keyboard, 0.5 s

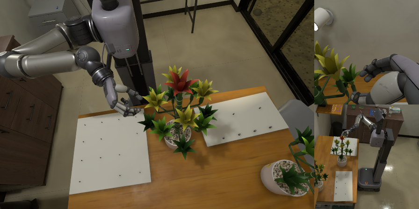R -94 412 225, 85 51 -13, -15 0 -99, 29, tips 12 18 104, 20 60 106, 5 60 105, -8 34 56. Base. Camera 807, -8 88 47, 100 9 0

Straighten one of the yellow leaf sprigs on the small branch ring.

> d10 e2
